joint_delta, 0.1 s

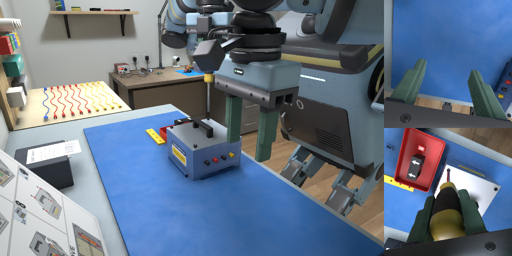R joints 137 26 -66 105 -65 115 -126, 404 -103 260, -2 -2 -100, -57 82 0, 29. L joints 149 37 -101 87 -68 97 -131, 546 219 199, 0 0 -100, -1 -100 0, 55. Torso joints 351. Base. Camera 773 461 365, -44 -80 -40, -87 49 -1

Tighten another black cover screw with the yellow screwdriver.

R501499500499501501501471 B500500500
